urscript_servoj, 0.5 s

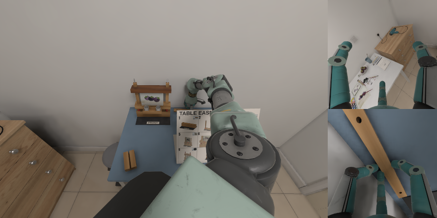R joints 72 66 -117 39 137 -61 -89, 402 -722 22, 6 -8 -99, 32 95 -6, 25, tips 0 -20 145, 29 14 147, -9 1 147. L joints 157 25 68 117 -36 -144 6, 215 592 551, 95 9 -30, 8 -100 -4, 142, tips 0 82 147, 71 -41 147, -71 -41 147. Torso joints 375. Base. Head -48 43. Camera 79 -63 675, 49 -55 -68, -74 -67 0
servoj([1.2509, 1.1548, -2.0411, 0.6728, 2.3919, -1.0702, -1.5560]) # right
rq_move(210) # right
set_thumb([0.000, -0.020, 0.145]) # right
set_index([0.029, 0.014, 0.147]) # right
set_middle([-0.009, 0.001, 0.147]) # right
servoj([2.7475, 0.4304, 1.1782, 2.0358, -0.6286, -2.5150, 0.1062]) # left
rq_move(0) # left
set_thumb([0.000, 0.082, 0.147]) # left
set_index([0.071, -0.041, 0.147]) # left
set_middle([-0.071, -0.041, 0.147]) # left
set_torso([0.375])
set_base([0.000, 0.000, 0.0000])
set_head([-0.8389, 0.7459])

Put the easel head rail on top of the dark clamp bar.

servoj([1.3921, 1.2306, -2.0563, 0.8031, 2.2838, -1.1419, -1.4424]) # right
rq_move(236) # right
set_index([0.022, 0.012, 0.145]) # right
set_middle([-0.001, 0.001, 0.144]) # right
set_base([0.000, 0.000, -0.0004])
set_head([-0.8374, 0.7451])
